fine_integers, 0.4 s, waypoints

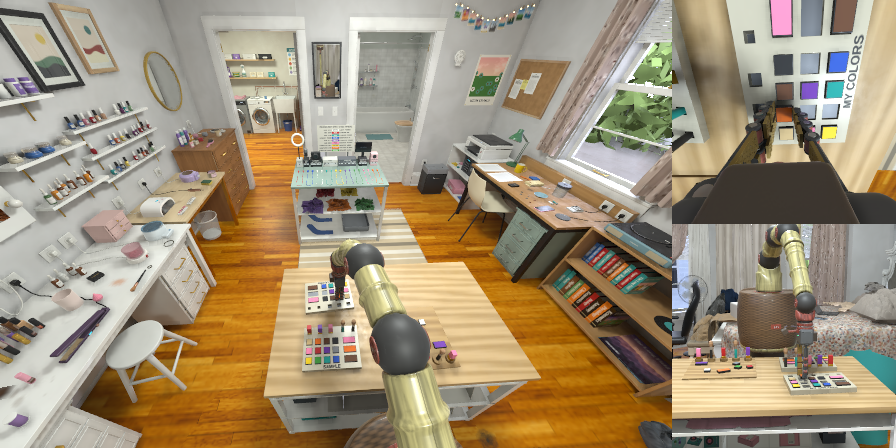R 756 -28 51, -1 -1 -100, 99 -12 0, 27. Base. Camera 67 169 1091, 76 -20 -62, -25 -97 0
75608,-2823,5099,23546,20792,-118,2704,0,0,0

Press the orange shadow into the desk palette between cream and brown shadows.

75893,-3441,4645,23545,20791,-128,1818,-8,0,2
